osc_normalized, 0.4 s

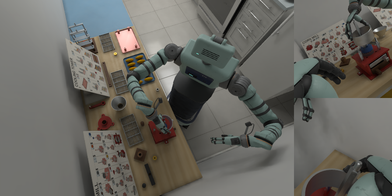R 538 -22 189, -33 24 -92, 59 81 0, 81, tips 13 -17 100, 17 89 104, 3 86 106. L 438 271 182, -5 -42 -91, -75 62 -24, 63, tips 12 -2 105, 18 -77 106, 3 -77 105. Base. Camera 743 21 1047, -31 -24 -92, -55 83 -3

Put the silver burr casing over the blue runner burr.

[0.001, 0.002, -0.045, 0.000, 0.000, 0.000, -0.89, 0.000, 0.000, 0.000, 0.000, 0.000, 0.000, 0.000, 0.000, 0.000, 0.000, 0.000, 0.000, 0.000, 0.000, 0.000, -0.57, 0.000, 0.000, 0.000, 0.000, 0.000, 0.000, 0.000, 0.000, 0.000, 0.000, 0.000, 0.000]
